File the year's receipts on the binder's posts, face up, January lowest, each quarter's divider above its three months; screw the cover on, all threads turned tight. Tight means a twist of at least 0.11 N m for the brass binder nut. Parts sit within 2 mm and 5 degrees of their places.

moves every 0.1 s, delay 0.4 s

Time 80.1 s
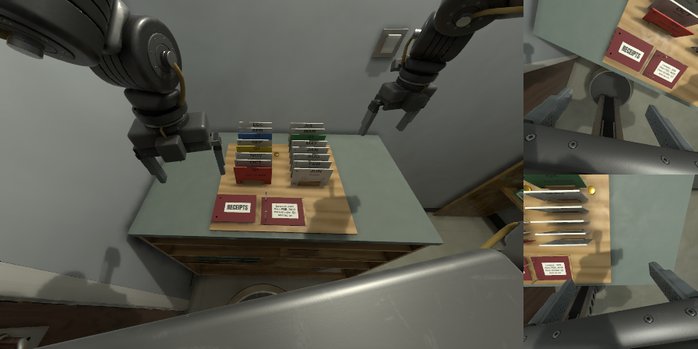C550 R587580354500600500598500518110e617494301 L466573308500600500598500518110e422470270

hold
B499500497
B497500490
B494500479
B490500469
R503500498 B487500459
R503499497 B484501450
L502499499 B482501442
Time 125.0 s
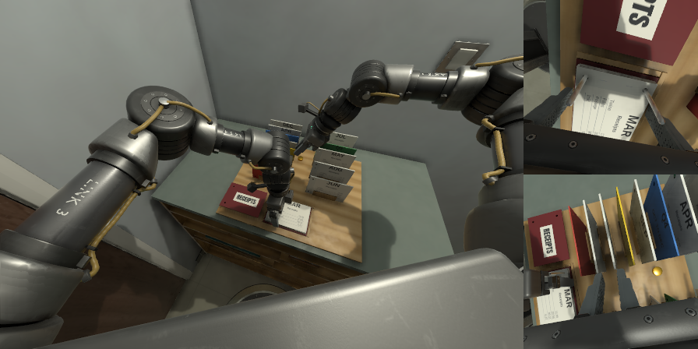C550 R534614370458590514533500594020e614539328 L518648326513599496533500594110e457548317

L500468499504500499500
L499455498507501498500
L499452496511501496500
L499458495514500495500
R499500499 L499467495515500494500
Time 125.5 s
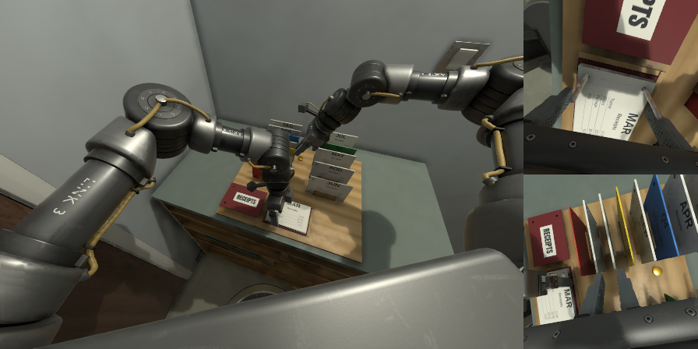C550 R534614370458590514533500594020e614539328 L518644325513599497533499594110e455544317

R498501498 L499472496515500494500e491474495
R492503494 L499475496515500494500
R484506488 L499475495516500494500
R475511481 L498475494516500495500
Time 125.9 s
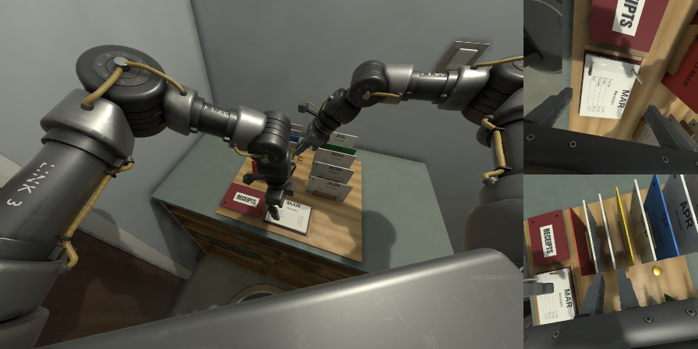C550 R534614370458590514533500594020e614539328 L518628324518598510533484593110e451533317

R470513477e481505511 L498474495515500495500
R472511479e482502510 L499473495515500494500
R480508486 L499474495515501494500
R490504493 L499476495515500495500
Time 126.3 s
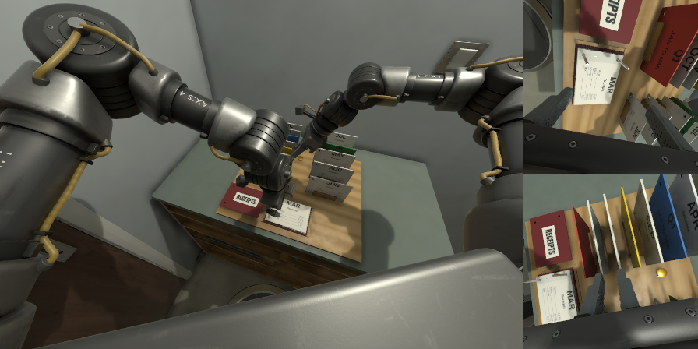C550 R530616367458590514533500594020e612540329 L518617323526591531531461587110e448523314

R497501497 L499478495514500496500
L500484496510500497500
L500490498505500498500
L499496500502500499500
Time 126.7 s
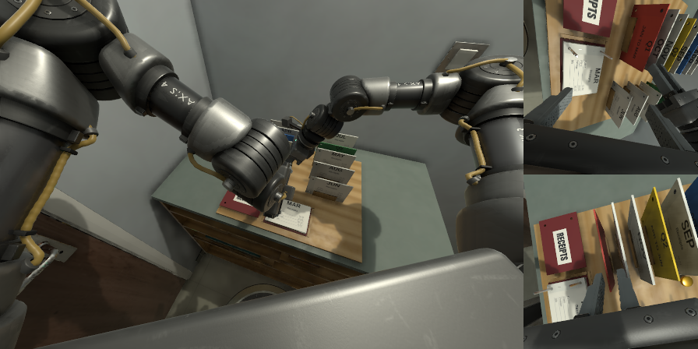C550 R520620360459590514533500594020e606541333 L517606321533580550527441576110e451514310

hold
hold
hold
hold
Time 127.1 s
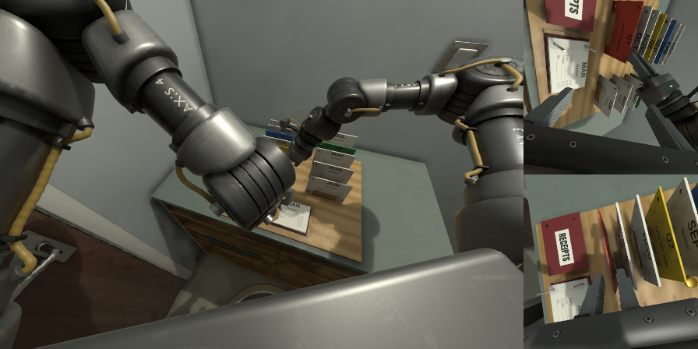C550 R519620359458590514533500594020e605541334 L517599319537570561524430567110e457507306

hold
R499502500
R499505500
R500510500
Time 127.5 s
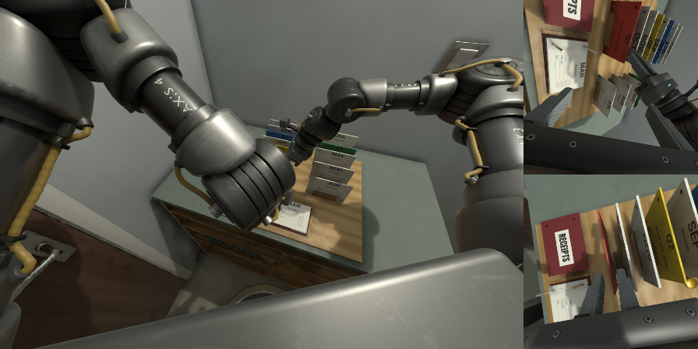C550 R519621359458590514533500594020e605541333 L517599319537570561524429567110e458507306

R500515499
R500518499
R500517500
R499512500
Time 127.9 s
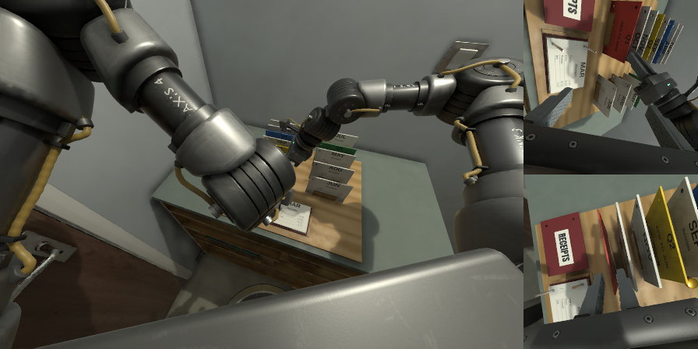C550 R519621359458590514533500594020e605542334 L517599319537570561524429567110e458507306

R499507500
R500503499
hold
hold
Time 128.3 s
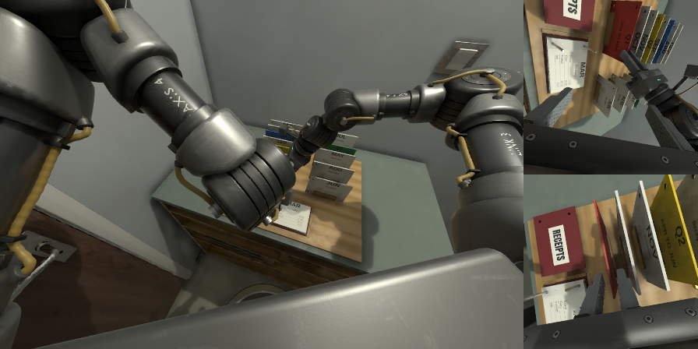C550 R519629359458590514533500594020e605547334 L517599319537570561524429567110e458507306

R500500500500501500480
hold
hold
hold
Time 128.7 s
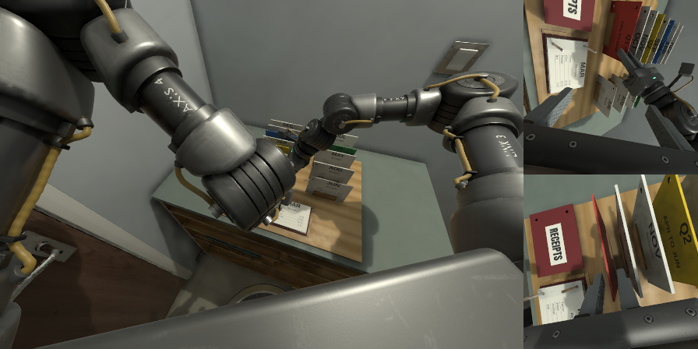C550 R519630359458590514533500594020e605548334 L517599319537570561524429567110e458507306

hold
hold
R500493500
R499484500
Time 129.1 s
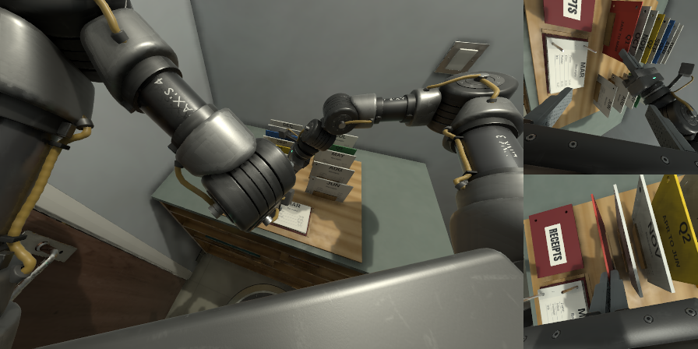C550 R519630359459590515534500594002e605548334 L517599319537570561524429567110e458507306

R499468500
R500457499e503470495
R503461497498500500500
R505474493495500501500
R511486487489500504500
